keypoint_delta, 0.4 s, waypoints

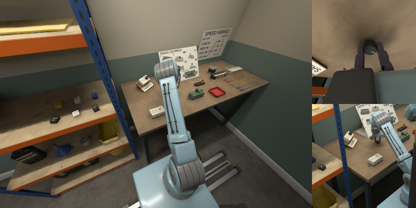R 107 565 712, -1 100 -1, 86 0 -51, 27. Camera 595, 0 71 70, 100 0 0

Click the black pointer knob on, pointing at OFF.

R490460460514500502486500498
